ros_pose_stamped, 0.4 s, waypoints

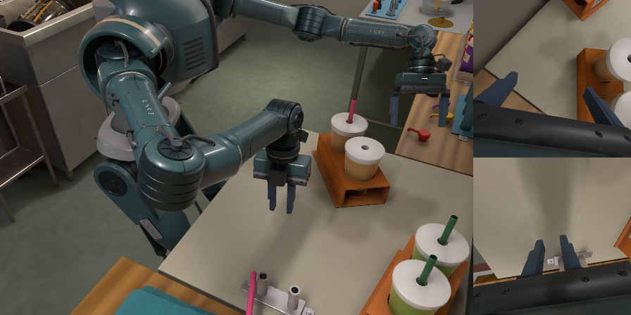R 374 -233 887, 8 -17 -98, 99 -7 9, 27. L 660 102 936, 13 -56 -82, -97 -23 1, 110. Base. Camera 446 -857 1531, -21 75 -63, 96 27 0
right_pose: {position: {x: 0.3737, y: -0.2326, z: 0.8870}, orientation: {x: 0.732, y: 0.675, z: -0.027, w: 0.089}}
right_gripper: {position: 0.0266}
left_pose: {position: {x: 0.6605, y: 0.1020, z: 0.9356}, orientation: {x: 0.749, y: -0.589, z: 0.236, w: 0.191}}
left_gripper: {position: 0.1098}
base: {forward: 0.0000, left: 0.0000, turn_left: 0.000}

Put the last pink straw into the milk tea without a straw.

right_pose: {position: {x: 0.3437, y: -0.3398, z: 0.8634}, orientation: {x: 0.639, y: 0.737, z: -0.142, w: 0.167}}
left_pose: {position: {x: 0.6605, y: 0.1018, z: 0.9356}, orientation: {x: 0.749, y: -0.589, z: 0.236, w: 0.191}}
base: {forward: -0.0002, left: -0.0002, turn_left: 0.000}
